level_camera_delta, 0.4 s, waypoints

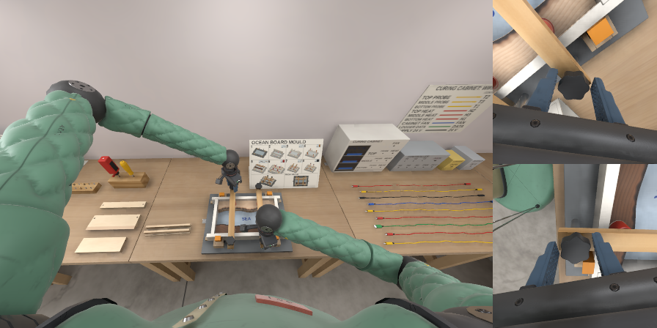R 74 725 248, 0 100 0, -28 0 96, 46. L -76 725 525, 0 100 0, -65 -1 76, 46. Base. Head 0 46. Camera 837, 0 72 69, 100 0 0

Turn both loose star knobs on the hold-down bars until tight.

R500501501501397500500 L501501500500398500500 B500500500 E500499
